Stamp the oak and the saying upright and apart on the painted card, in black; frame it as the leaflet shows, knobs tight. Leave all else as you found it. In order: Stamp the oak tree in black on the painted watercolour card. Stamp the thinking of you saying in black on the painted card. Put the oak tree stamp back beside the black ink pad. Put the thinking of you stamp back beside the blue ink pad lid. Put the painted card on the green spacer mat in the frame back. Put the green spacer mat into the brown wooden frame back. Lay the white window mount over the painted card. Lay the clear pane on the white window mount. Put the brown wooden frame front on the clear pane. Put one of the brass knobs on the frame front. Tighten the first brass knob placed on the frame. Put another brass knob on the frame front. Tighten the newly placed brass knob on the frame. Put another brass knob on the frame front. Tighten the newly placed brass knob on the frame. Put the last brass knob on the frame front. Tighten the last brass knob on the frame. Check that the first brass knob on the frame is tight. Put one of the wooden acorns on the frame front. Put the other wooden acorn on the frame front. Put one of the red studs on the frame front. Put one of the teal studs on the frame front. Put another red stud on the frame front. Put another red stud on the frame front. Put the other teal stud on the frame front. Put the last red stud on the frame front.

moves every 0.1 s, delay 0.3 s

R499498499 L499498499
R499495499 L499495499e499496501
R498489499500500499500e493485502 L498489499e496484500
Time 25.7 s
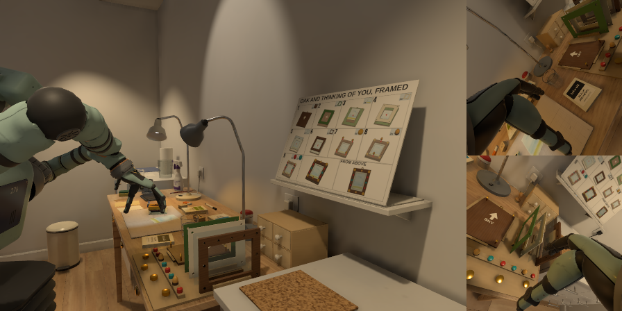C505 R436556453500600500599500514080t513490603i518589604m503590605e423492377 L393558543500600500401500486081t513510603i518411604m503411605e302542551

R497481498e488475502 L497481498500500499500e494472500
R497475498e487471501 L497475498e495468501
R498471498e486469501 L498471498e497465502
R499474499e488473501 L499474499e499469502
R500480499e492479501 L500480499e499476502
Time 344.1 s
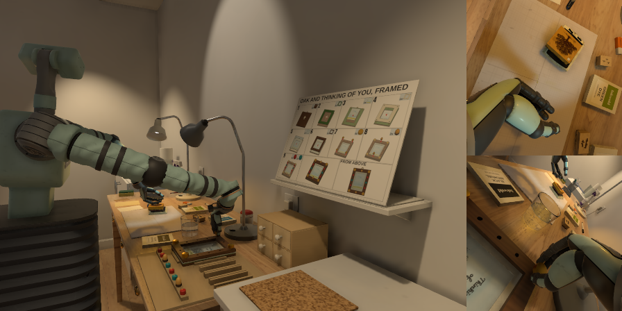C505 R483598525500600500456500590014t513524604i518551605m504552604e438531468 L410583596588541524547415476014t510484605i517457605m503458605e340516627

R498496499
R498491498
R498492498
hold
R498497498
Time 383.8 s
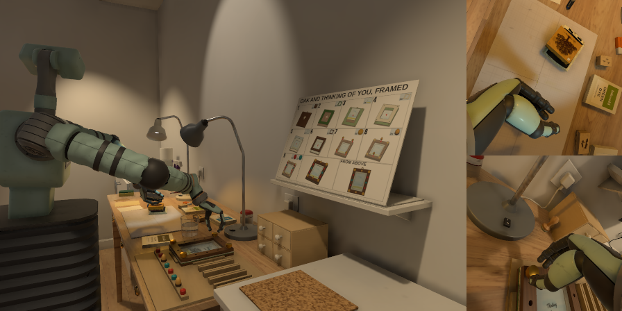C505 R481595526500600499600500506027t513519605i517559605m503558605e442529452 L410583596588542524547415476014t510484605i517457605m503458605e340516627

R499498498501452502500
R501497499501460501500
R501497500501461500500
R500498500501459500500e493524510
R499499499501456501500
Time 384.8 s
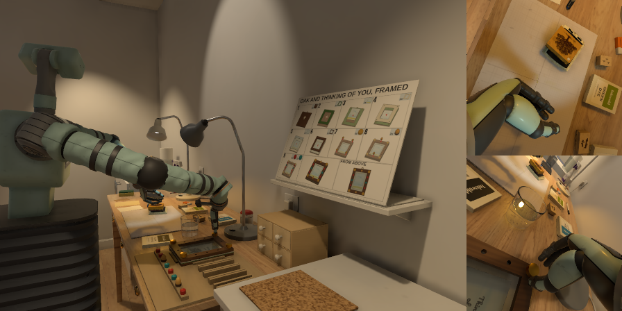C505 R481595526500600499468501595029t513518605i517560606m503560605e441530459 L410583596588542524547415476014t510484605i517457605m503458605e340516627

hold
hold
R499506499t500506499i500495499m500497500
R499512500t500507499i500489499m500492500
R499509500500500500500i500488500m500489501
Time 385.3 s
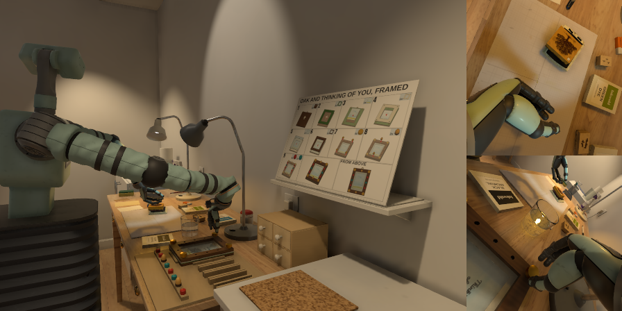C505 R480595526500600500454501589029t513518605i517560606m503560605e440530462 L410583596588542524547415476014t510484605i517457605m503458605e340516627

R498504499t500502500i500495500m500495500
R498502499t500499500i500501500m500495500
R499501498500500500500t501506499i500495498m501499499
Rt501513497i500491497m501498499
Rt502515496i499488496m501497498
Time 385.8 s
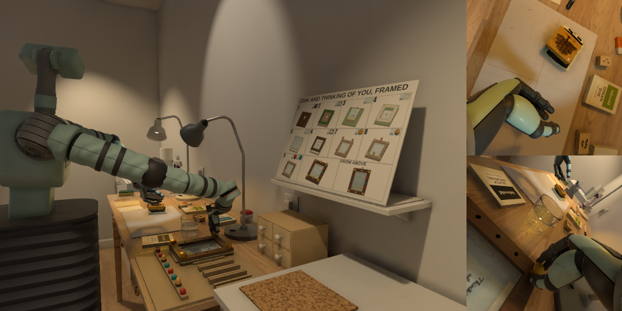C505 R480599526500600500453500589018t512521605i518553606m503551606e438532467 L410583596588542524547415476014t510484605i517457605m503458605e340516627

hold
Rt501514496i499488497m500496499
hold
R499498499500503500500
R499498499500515500500
R499498499500528499500t501512497i499490497m500497499
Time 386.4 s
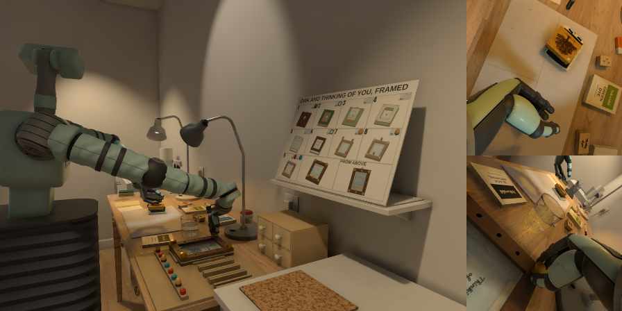C505 R480600526500600500453500589015t513524604i518552606m504551605e438532467 L410583596588542524547415476014t510484605i517457605m503458605e340516627

R499498498500535499500e508496456
R499498498501538500500t502514496i499489496
R499498499501538500500t503516495i499488495m500496498
R499498499500538500500t504517495
R498498499500537500500
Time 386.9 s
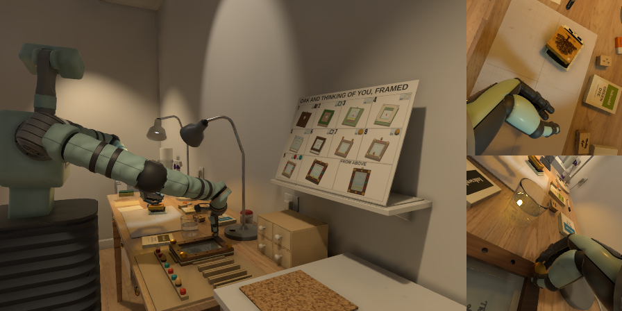C505 R481600526500600499504501600015t511523604i519552606m503551605e442530448 L410583596588542524547415476014t510484605i517457605m503458605e340516627

R498498499501535500500
R498498500501534500500
R499498500500537499500
R499498500500543499500e495515515
R500498499500549499500
